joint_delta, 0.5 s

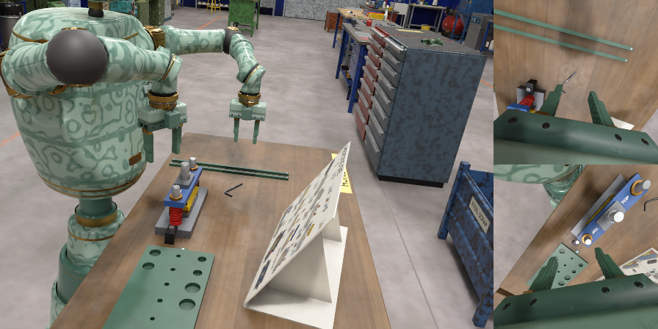R joints 114 34 -105 134 127 -90 145, 297 -107 236, 0 1 -100, 36 93 1, 70. L joints 97 62 -104 123 115 -96 14, 381 268 165, 0 0 -100, 97 25 0, 49. Torso joints 419. Base. Camera 786 -957 663, -28 87 -42, 94 34 9

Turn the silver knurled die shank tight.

R499522503508510483494500 L499499499500499500501500 B500500500
